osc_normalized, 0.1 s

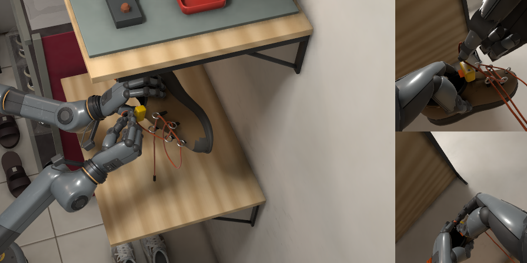R 573 -105 336, 55 81 19, 71 -58 41, 0, tips 12 37 122, 24 51 124, 6 45 63, -14 42 57. L 655 -58 305, 94 -27 -18, -19 0 -98, 58, tips 17 -9 124, 27 -81 125, 6 -86 125, -16 -88 121. Camera 324 -1005 1558, 25 53 -81, 93 -36 5

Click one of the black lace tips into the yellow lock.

[0.000, 0.000, 0.000, 0.000, 0.000, 0.000, 0.99, 0.000, 0.000, 0.000, 0.000, 0.000, 0.000, 0.000, 0.000, 0.000, 0.000, 0.000, 0.000, 0.000, 0.000, 0.000, 0.000, 0.000, 0.000, 0.11, 0.000, 0.000, 0.000, 0.000, 0.000, 0.000, 0.000, 0.000, 0.000, 0.000, 0.000, 0.000]
